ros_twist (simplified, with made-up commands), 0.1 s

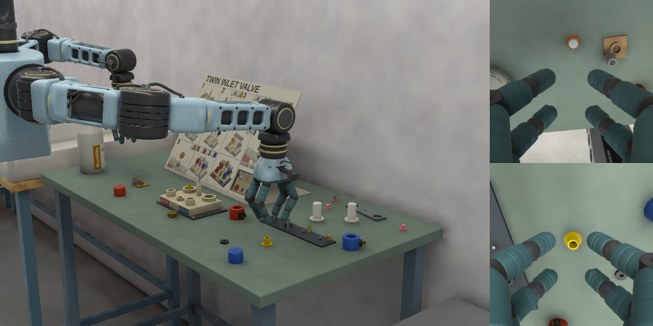R 495 -453 851, -1 2 -100, -100 0 1, 25, tips 19 -21 131, 19 21 131, -19 20 131, -19 -21 131. L 403 198 906, 0 0 -100, 0 -100 0, 26, tips 19 21 131, 19 -21 131, -19 -21 131, -19 21 131. Base. Camera -256 -1619 1354, 49 83 -27, 86 -51 -1

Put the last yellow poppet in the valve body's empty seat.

right_twist: {linear: {x: 0.005, y: -0.001, z: -0.050}, angular: {x: 0.00, y: 0.00, z: 0.00}}
right_gripper: {position: 0.025}
right_thumb: {thumb_x: 0.000, thumb_y: 0.000, thumb_z: 0.000}
right_index: {index_x: 0.000, index_y: 0.000, index_z: 0.000}
right_middle: {middle_x: 0.000, middle_y: 0.000, middle_z: 0.000}
right_ring: {ring_x: 0.000, ring_y: 0.000, ring_z: 0.000}
left_twist: {linear: {x: 0.000, y: 0.000, z: 0.000}, angular: {x: 0.00, y: 0.00, z: 0.00}}
left_gripper: {position: 0.026}
left_thumb: {thumb_x: 0.000, thumb_y: 0.000, thumb_z: 0.000}
left_index: {index_x: 0.000, index_y: 0.000, index_z: 0.000}
left_middle: {middle_x: 0.000, middle_y: 0.000, middle_z: 0.000}
left_ring: {ring_x: 0.000, ring_y: 0.000, ring_z: 0.000}
cmd_vel: {linear: {x: 0.000, y: 0.000}, angular: {z: 0.00}}
